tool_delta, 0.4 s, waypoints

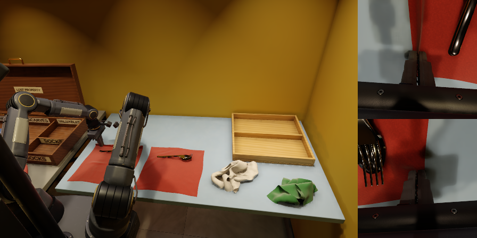R -302 840 989, 1 100 4, 18 -4 98, 1. L -510 840 1028, 1 100 3, -17 3 -98, 2. Base. Camera 1634, -4 56 83, 100 7 0

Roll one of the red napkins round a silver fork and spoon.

R500493481479500500499 L499510481522500500498 B500500500
